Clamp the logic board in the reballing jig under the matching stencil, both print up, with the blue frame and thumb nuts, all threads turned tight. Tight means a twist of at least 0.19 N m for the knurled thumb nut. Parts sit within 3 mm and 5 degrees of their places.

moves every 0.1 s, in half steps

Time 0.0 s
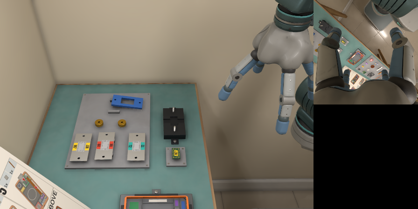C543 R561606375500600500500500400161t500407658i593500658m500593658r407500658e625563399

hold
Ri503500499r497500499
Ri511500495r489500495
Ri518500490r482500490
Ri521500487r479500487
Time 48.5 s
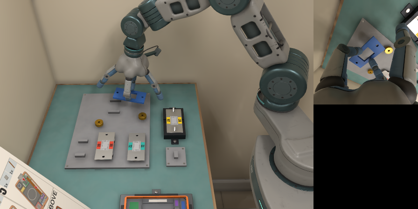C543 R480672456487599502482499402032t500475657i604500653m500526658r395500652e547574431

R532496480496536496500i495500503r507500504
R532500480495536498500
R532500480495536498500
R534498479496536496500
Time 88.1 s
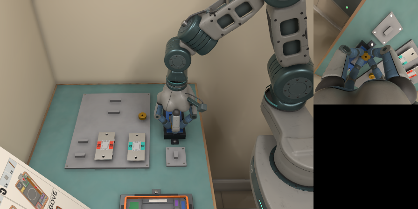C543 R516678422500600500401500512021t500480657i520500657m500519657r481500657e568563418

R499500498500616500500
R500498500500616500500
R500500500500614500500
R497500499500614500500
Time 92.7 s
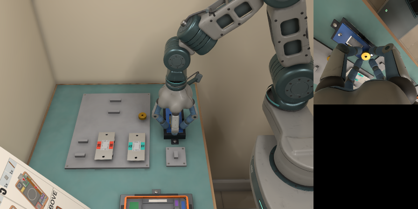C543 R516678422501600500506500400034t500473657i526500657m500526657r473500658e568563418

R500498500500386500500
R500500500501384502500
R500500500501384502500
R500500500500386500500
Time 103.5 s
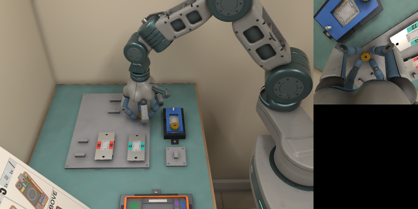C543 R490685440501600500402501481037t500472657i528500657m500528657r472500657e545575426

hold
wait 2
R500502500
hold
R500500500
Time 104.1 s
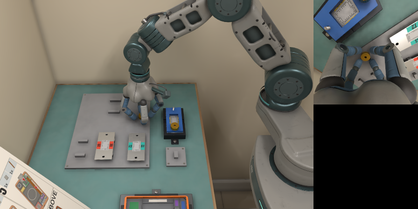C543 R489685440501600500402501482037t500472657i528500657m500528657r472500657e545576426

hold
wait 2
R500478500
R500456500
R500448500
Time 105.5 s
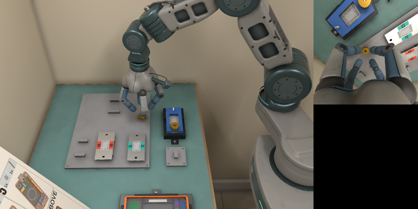C543 R490676440501600500402501482037t500472657i528500657m500528657r472500657e548572425

R500542500
R501540502
R501532502
R500522500
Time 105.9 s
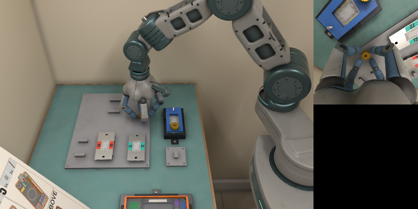C543 R490684440501600500402501482037t500472657i528500657m500528657r472500657e545575426

hold
R500504500
hold
hold
hold
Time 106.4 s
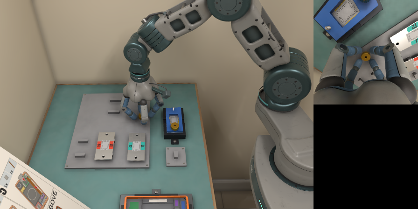C543 R490685440501600500402501482037t500472657i528500657m500528657r472500657e544575426

Rt500510500i489500500m500489500r511500500
hold
Rt500501500i497500499m500497499r503500499
Rt500503498i494500497m500494497r506500497
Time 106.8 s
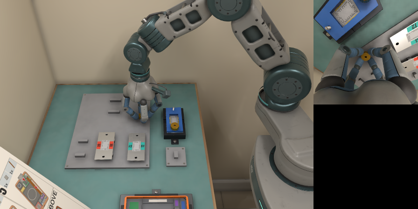C543 R490685440501600500402501482025t500478657i522500657m500522657r478500657e544575426

Rt500504497i492500495m500492495r508500495
Rt500505498m500492497
R500492500r507500497
R500478500i493500497
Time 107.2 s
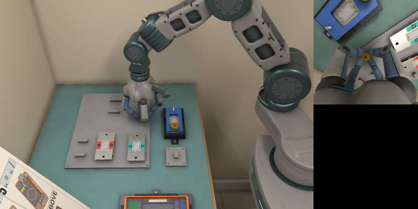C543 R490684440501600500402501482022t500479656i520500656m500520656r480500656e545575426

R504458500500490500500e525486497
R510442502500474500500e538482497
R520444504500452500500
R529466504500430500500
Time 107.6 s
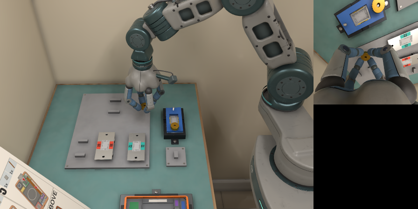C543 R492673440500600500409500458022t500479656i520500656m500520656r480500656e551571425

R534488506500416500500
R538498508500412500500
R537498506500410500500
R537500506499410498500
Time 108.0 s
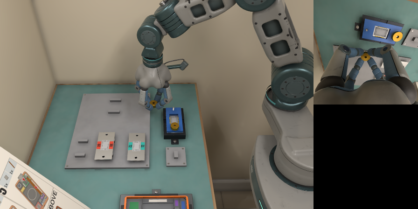C543 R500673442500600500452500412022t500479656i520500656m500520656r480500656e558569425

R537500506499410498500
R537500506500410500500
R537498506500410500500
R537498506500410500500e534498501
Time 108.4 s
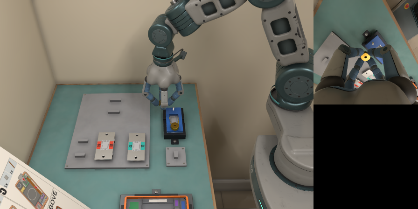C543 R508672443500600500514500401022t500479656i520500656m500520656r480500656e564567425

R535500507500410500500
R537500506500410500500
R531504505500422500500
R524512504500444500500
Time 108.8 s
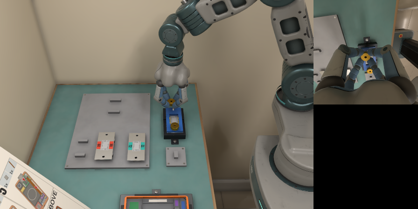C543 R515673444500600500566500425022t500479656i520500656m500520656r480500656e570566425

R514512502499466498500
hold
R500502500500496500500
hold
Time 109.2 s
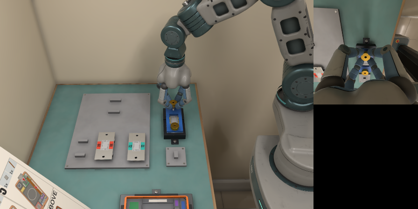C543 R516675444500600500574500433022t500479656i520500656m500520656r480500656e570567425

hold
R500502500500494500500
R502504499500488500500
R502506499500484500500
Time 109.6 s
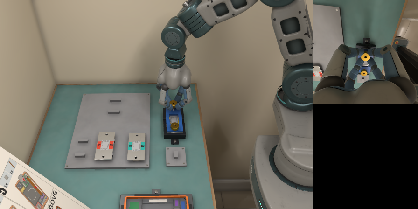C543 R516675444500600500578500437022t500479656i520500656m500520656r480500656e570567425

R502506499500486500500
R500508500
R500508500
R500510500
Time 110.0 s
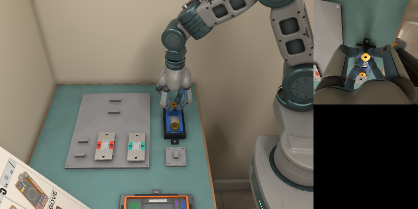C543 R516677444500600500581500441022t500479656i520500656m500520656r480500656e570567426

R500510500
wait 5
R500502500
hold
hold
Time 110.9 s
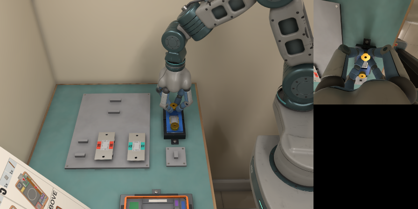C543 R516678444500600500581500441022t500479656i520500656m500520656r480500656e569567426

R500502500500544500500t500504498i492500497m500491495r509500496
R500502500500590500500t500505498i491500497m500490495r510500496
R500502500500612500500e503502501
R500502500500616500500i491500496
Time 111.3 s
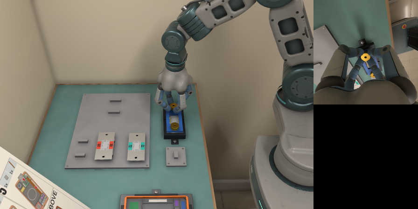C543 R516678444500600500533500405021t500479656i520500657m500519656r480500656e569567426

R500502500500616500500
R500502500500616500500
R500502500500614500500
R500502500500614500500
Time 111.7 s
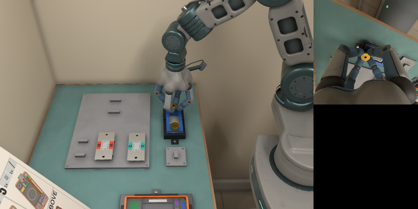C543 R516678444500600500462500408021t500479656i520500656m500519656r480500657e568567426

R500502500499616498500
R500502500499616498500e496502502
R500502500500614500500
R502502499500614500500
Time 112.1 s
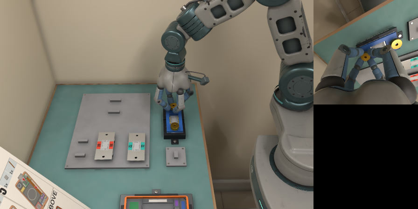C543 R516678444500600500403500475021t500480656i520500656m500519656r480500657e568567426

R500502500500616500500
R502502499500616500500
R502502499500614500500e500502500
R502502499500614500500
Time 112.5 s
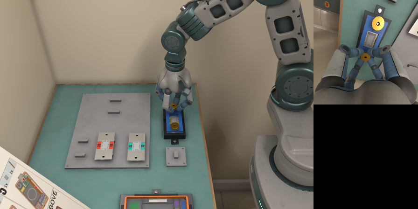C543 R516678444500600500416500554021t500480656i519500656m500519656r480500657e567566426

R502502499500614500500
R502502499500616500500
R502502499500616500500
R502502499500614500500
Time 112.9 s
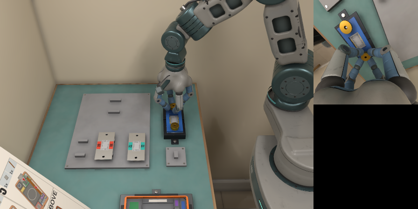C543 R516678444500600500483500598021t500480656i520500656m500519656r480500656e567565425

R501502497500614500500e498502501
R499502498500614500500
R499502498500614500500
R499502498500616500500
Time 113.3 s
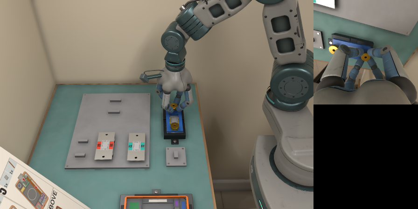C543 R516678444500600500560500580021t500480656i520500656m500519656r480500657e566565425

R499502498500616500500
R499502498500614500500
R499502498500614500500e498500501
R499502498500608500500
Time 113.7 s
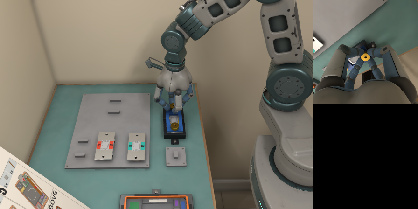C543 R516678444500600500598500520021t500480656i520500656m500519656r480500656e565564425

R499502498500570500500
hold
hold
hold
Rt500502499i495500498m500495498r505500498
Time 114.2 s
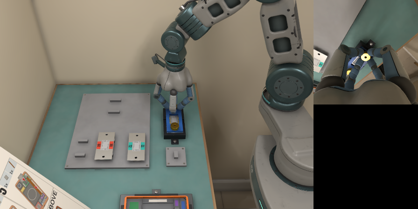C543 R516678444500600500599500489021t500480656i520500656m500519656r480500656e565564425

R500502500500496500500t500499500i500500501m500499500r499500500
Rt500498500i502500500m500502500r498500500
R499502498500488500500t500497500i503500500m500504500r497500500
R499502498500454500500
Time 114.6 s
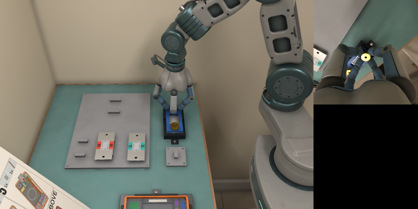C543 R516679444501600500600499496027t500477656i523500657m500522656r478500657e565564425

R500500500500416500500r498500500
R498500501500392500500i501500499
R498500501498386501500
R500498500498386501500t500499500i502500500m500501500r498500500
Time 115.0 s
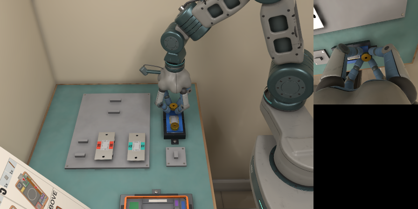C543 R516679444500600500575500566029t500476656i524500656m500524656r476500657e565565425

R501498502500386500500t500498501i502500501m500502501e511506504
R500500500500386500500t500498501i502500501m500503501r498500501
R502500499500386500500i502500501r498500501
R499500498498384501500
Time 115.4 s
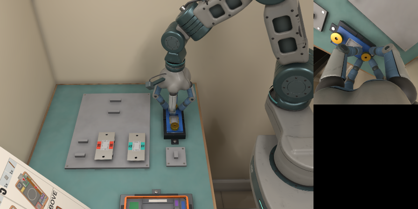C543 R516678444500600500503500600033t500474657i526500657m500526657r474500657e566565426

R500500500498384501500t500499500
R501500502500386500500
R500500500500386500500
R499500498500386500500
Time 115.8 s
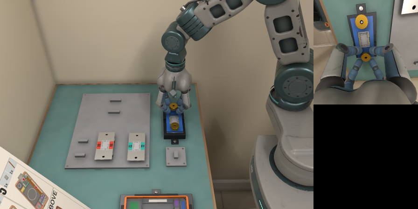C543 R516678444500600500429500570034t500473657i526500657m500526657r474500658e567566426

R500500500500386500500e507506501
R500500500500386500500
R500498500500386500500
R498500501500384500500
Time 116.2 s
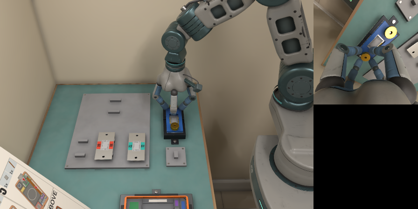C543 R516678444500600500400500496035t500473657i526500657m500526657r474500658e568566426

R500500500500384500500
R502500499500386500500
R500500500500386500500
R500500500500386500500
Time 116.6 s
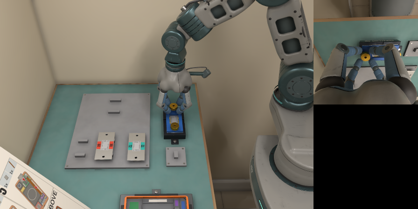C543 R516678444500600500435500424035t500473657i526500657m500526657r474500658e568567426

R500500500500386500500e507506501
R500500500500386500500
R500498500500386500500
R499500498500384500500
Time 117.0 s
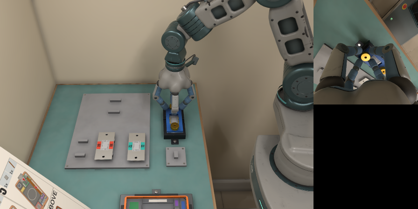C543 R516678444500600500511500401035t500473657i526500657m500526657r474500658e568567426

R500500500500384500500
R500500500500386500500
R500500500500394500500
R500500500500430500500
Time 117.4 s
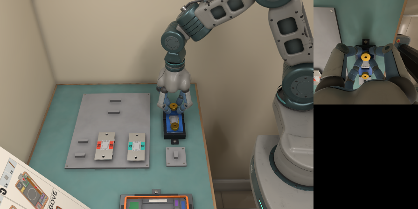C543 R516678444501600500577499437035t500473657i526500657m500526657r473500658e568567426

hold
hold
hold
Rt500510500i495500500m500496500r505500500
R500500500500502500500
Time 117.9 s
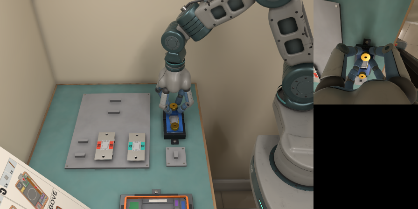C543 R516678444501600500581499441034t500473657i526500657m500526657r474500658e568567426

R500500500500504500500t500505500i495500500m500495500r505500500
R502500499500512500500t500498500i495500500m500495500r505500500
R502500499500546500500t500500499i499500500m500499500r503500500e506502499
R500500500500584500500t500506498i495500498m500497498r505500498
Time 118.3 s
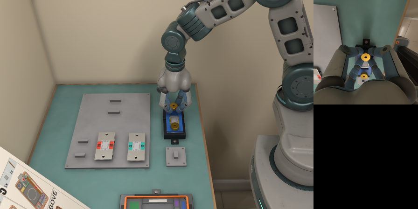C543 R516678444500600500572500430025t500478658i522500658m500522658r479500658e569567426

R500500500500606500500t500510496i491500495m500493496r509500495
R500500500500612500500t500510496i489500494m500489495r512500494
R501498497500614500500
R501498497500614500500r510500495e502498499
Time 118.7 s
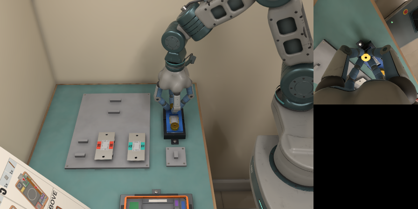C543 R516678444500600500501500400020t500481657i520500657m500520656r480500657e568567426

R499498498500614500500
R499498498500616500500
R499498498500616500500
R499498498500614500500e502500499
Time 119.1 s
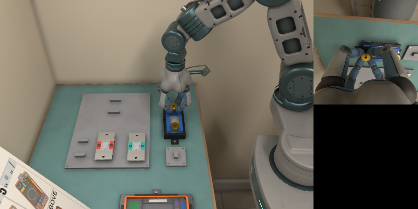C543 R516678444500600500427500431020t500481657i520500657m500520656r480500657e568566426

R499498498500614500500
R500498500500616500500
R500498500500616500500
R500496500500614500500
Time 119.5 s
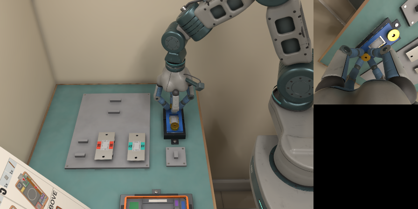C543 R516678444500600500400500496020t500481657i520500657m500520657r480500657e567566426

R499496498500614500500
R500498500500616500500e503500501
R500496500500616500500
R500496500500614500500
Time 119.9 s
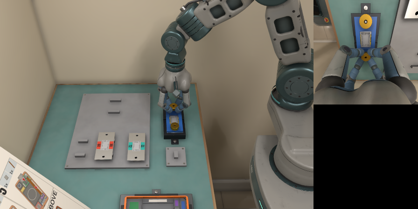C543 R516678444501600500437500577020t500481657i520500657m500520657r480500657e567566426

R500498500500614500500
R500496500501616502500
R500496500501616502500
R500496500500616500500e502500499
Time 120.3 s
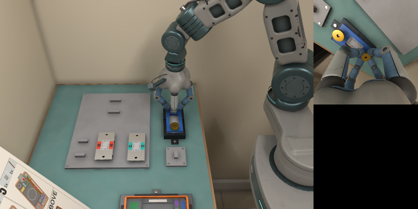C543 R516678444500600500504500600020t500481657i520500657m500520657r480500657e566565425

R500496500500614500500
R500496500500614500500
R500496500500616500500
R500496500500616500500
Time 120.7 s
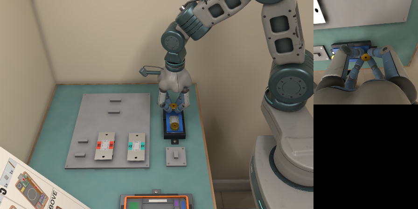C543 R516678444500600500582500557020t500481657i520500657m500520657r480500657e566565425

R500496500500614500500
R500496500502606499500e502498499
R502496499502570499500
R502496499500528500500
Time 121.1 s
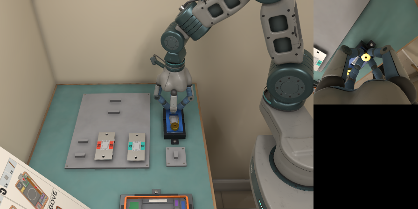C543 R516678444500600500600500495020t500481657i520500657m500520657r480500657e565564425

hold
hold
Rt500506497i493500497m500492496r508500496
R502496499500498500500t500502499i498500499m500497499r503500499
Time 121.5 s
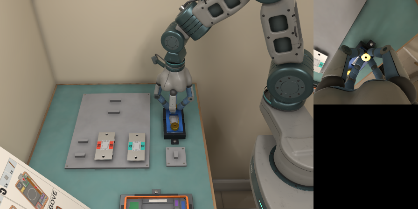C543 R516678444500600500599500489021t500481657i520500657m500520657r480500657e565564425

R502496499500496500500t500499500i501500500m500501500r499500500
R500496500500490500500t500497500i503500500m500503500r497500500
R500496500500454500500t500495500i505500500m500505500r495500500
R500498500500416500500t500494500i506500500m500506500r494500500
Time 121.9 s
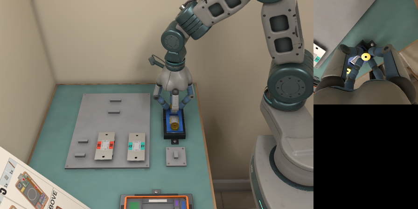C543 R516678444500600500599500511029t500476657i524500657m500524657r476500657e566564425

R500500500500394500500i503500500m500504500r496500500
R500500500500388500500t500498500
R502500499500386500500
R502500499500384500500
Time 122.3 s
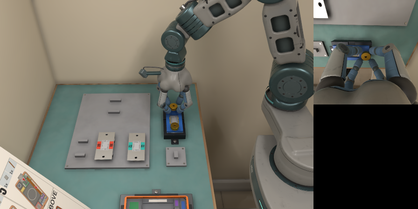C543 R516678444500600500561500579035t500473657i526500657m500527657r474500657e566564425

R500500500500384500500
R500500500500386500500e506508504
R500500500500386500500i500500501
R500500500498384501500
